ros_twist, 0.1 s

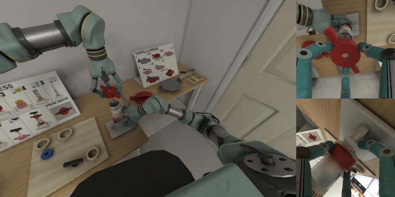R 500 -11 52, 32 72 -62, -92 7 -39, 61, tips 0 -35 146, 31 18 147, -37 26 148. L 502 4 275, 0 0 -100, -56 83 0, 56, tips 0 35 146, 31 -18 146, -31 -18 146. Base. Camera 104 -29 575, 68 -25 -69, -35 -94 0

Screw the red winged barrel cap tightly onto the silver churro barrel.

right_twist: {linear: {x: 0.000, y: 0.000, z: 0.000}, angular: {x: 0.00, y: 0.00, z: 0.00}}
right_gripper: {position: 0.046}
right_thumb: {thumb_x: 0.000, thumb_y: 0.000, thumb_z: 0.000}
right_index: {index_x: 0.000, index_y: 0.000, index_z: 0.000}
right_middle: {middle_x: 0.000, middle_y: 0.000, middle_z: 0.000}
left_twist: {linear: {x: -0.005, y: -0.005, z: -0.015}, angular: {x: 0.00, y: 0.01, z: 0.19}}
left_gripper: {position: 0.041}
left_thumb: {thumb_x: 0.000, thumb_y: 0.000, thumb_z: 0.000}
left_index: {index_x: 0.000, index_y: 0.000, index_z: 0.000}
left_middle: {middle_x: 0.000, middle_y: 0.000, middle_z: 0.000}
cmd_vel: {linear: {x: 0.000, y: 0.000}, angular: {z: 0.00}}
